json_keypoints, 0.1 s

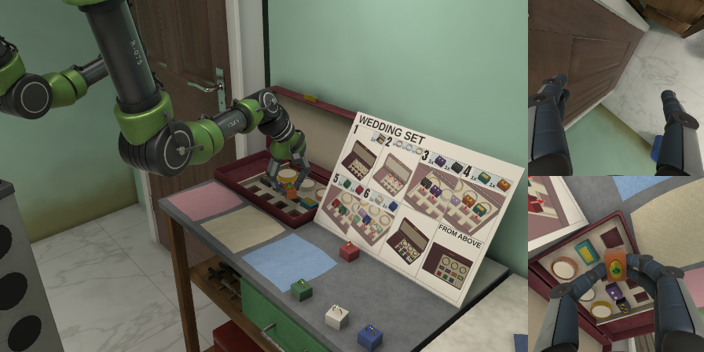R 549 -275 887, -1 0 -100, -74 67 0, 23, tips 0 -20 145, 12 20 146, -12 20 147. L 597 221 955, 48 0 -88, -88 0 -48, 126, tips 0 75 145, 12 -74 147, -12 -74 147. Camera -424 -798 1514, 75 46 -47, 51 -86 -4
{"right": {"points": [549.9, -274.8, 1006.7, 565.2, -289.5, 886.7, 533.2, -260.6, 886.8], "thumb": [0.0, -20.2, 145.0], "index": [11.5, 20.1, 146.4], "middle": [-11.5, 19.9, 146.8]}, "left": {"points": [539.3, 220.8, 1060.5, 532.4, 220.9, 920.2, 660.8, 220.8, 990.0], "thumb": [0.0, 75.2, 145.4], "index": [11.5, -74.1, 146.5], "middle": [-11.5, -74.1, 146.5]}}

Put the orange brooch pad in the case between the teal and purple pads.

{"right": {"points": [580.3, -268.5, 1003.8, 592.6, -275.6, 883.8, 568.4, -261.3, 883.8], "thumb": [0.0, -9.4, 141.2], "index": [11.5, 11.3, 143.6], "middle": [-11.5, 10.1, 143.9]}, "left": {"points": [539.3, 220.8, 1060.4, 532.6, 220.9, 920.1, 660.9, 220.7, 990.0]}}
